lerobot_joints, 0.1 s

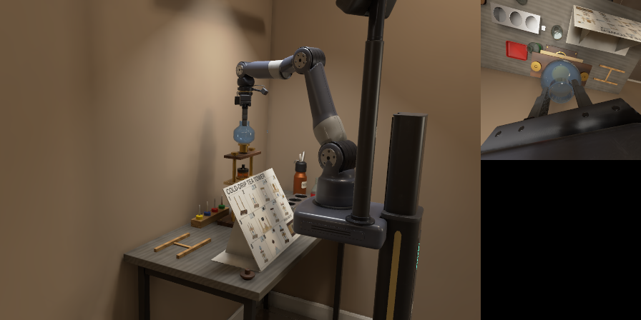R joints 20 30 60 1 90 131, 522 -168 445, -1 1 -100, -48 88 1, 44. Torso joints 575. Base. Camera -305 1444 614, 46 -87 -18, -88 -47 3
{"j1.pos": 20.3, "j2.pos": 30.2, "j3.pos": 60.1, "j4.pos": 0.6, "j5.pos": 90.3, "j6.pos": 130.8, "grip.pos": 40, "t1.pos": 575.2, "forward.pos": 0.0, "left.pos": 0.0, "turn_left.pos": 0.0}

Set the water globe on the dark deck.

{"j1.pos": 20.4, "j2.pos": 30.2, "j3.pos": 61.0, "j4.pos": 0.7, "j5.pos": 89.3, "j6.pos": 130.7, "grip.pos": 29, "t1.pos": 575.3, "forward.pos": 0.0, "left.pos": 0.1, "turn_left.pos": 0.0}
